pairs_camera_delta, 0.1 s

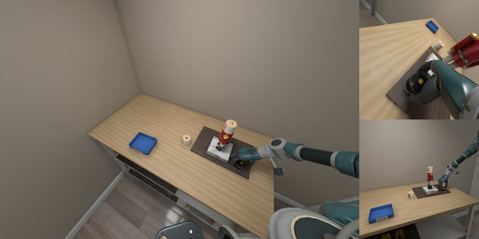R 345 252 682, 0 69 72, -95 -22 21, 67, tips 15 6 125, 24 87 126, 6 87 125, -10 40 66, -21 39 60. Base. Camera 712, 0 -69 -72

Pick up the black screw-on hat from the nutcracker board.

position x=+0 y=-1 z=-1 grip=+1 thumb thumb_x=+0 thumb_y=+0 thumb_z=+0 index index_x=+0 index_y=+0 index_z=+0 ring ring_x=+0 ring_y=+0 ring_z=+0 little little_x=+0 little_y=+0 little_z=+0
